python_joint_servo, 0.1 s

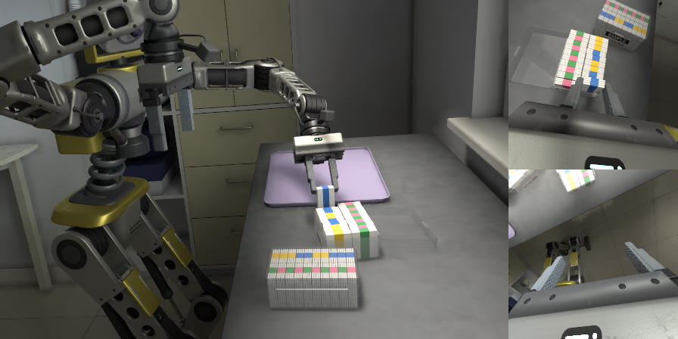R joints -6 113 33 114 -58 102 -144, 316 -342 309, 0 0 -100, 0 -100 0, 110. L joints 85 22 -96 83 -80 38 -19, 528 -66 104, 20 -67 -71, -96 -29 0, 37. Torso joints 366. Base. Camera 664 -1103 518, -26 91 -33, 97 24 -8
right.servo_j([-0.106, 1.977, 0.576, 1.990, -1.004, 1.787, -2.518])
right.gripper.move(0.110)
left.servo_j([1.488, 0.382, -1.676, 1.446, -1.394, 0.670, -0.335])
left.gripper.move(0.037)
torso.move(0.366)
base.move(0.000, 0.000, 0.000)

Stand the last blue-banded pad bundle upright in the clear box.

left.servo_j([1.460, 0.377, -1.684, 1.433, -1.406, 0.649, -0.350])
left.gripper.move(0.036)
